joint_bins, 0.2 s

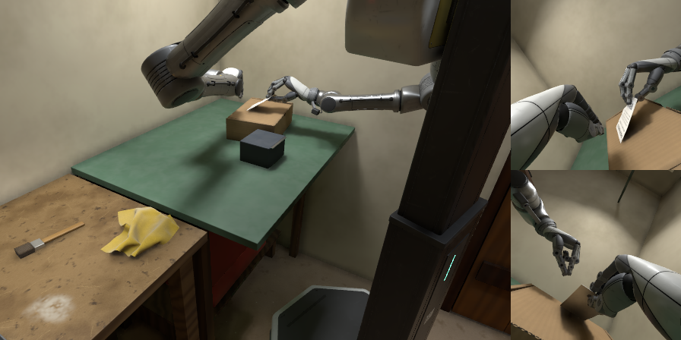R joints 0 25 -33 94 32 17 -11, 610 -156 946, 76 41 -50, 44 23 87, 0, tips 17 43 133, 25 54 135, 7 54 135, -11 51 130. L joints 40 32 -69 87 47 -1 3, 654 -43 965, 29 -54 -79, -38 70 -61, 0, tips 18 -45 135, 18 -55 136, 7 -48 71, -11 -45 63. Torso joints 916. Base. Camera -305 725 1350, 65 -58 -50, -65 -76 3

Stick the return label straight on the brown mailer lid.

127 129 126 126 128 132 128 0 128 128 128 128 128 128 128 128 128 128 128 128 130 122 127 121 129 129 127 0 128 128 128 128 128 128 128 128 128 128 128 128 128 128 128 128
